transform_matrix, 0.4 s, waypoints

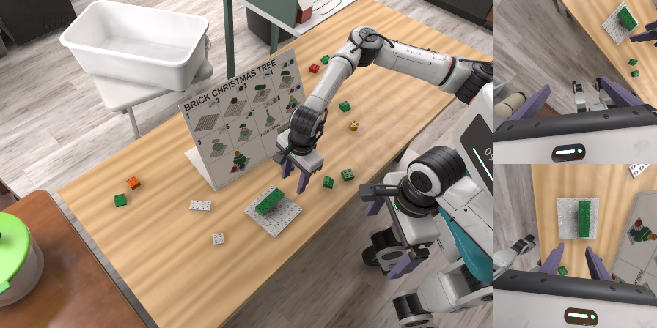R 531 -150 101, 1 0 -100, 50 -87 0, 54. L 420 131 289, 0 0 -100, 0 -100 0, 128. Base. Camera 738 400 1001, -7 -57 -82, -99 13 0
right matrix: 0.869 0.496 0.008 0.531 0.496 -0.869 0.002 -0.150 0.008 0.003 -1.000 0.101; gripper: 0.054
left matrix: 1.000 0.001 -0.001 0.420 0.001 -1.000 -0.002 0.131 -0.001 0.002 -1.000 0.289; gripper: 0.128
base: 0.000 0.000 0.000

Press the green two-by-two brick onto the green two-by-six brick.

right matrix: 0.981 0.192 0.001 0.381 0.192 -0.981 0.002 -0.195 0.001 -0.001 -1.000 0.076
left matrix: 1.000 0.001 0.000 0.420 0.001 -1.000 -0.001 0.132 0.000 0.001 -1.000 0.289
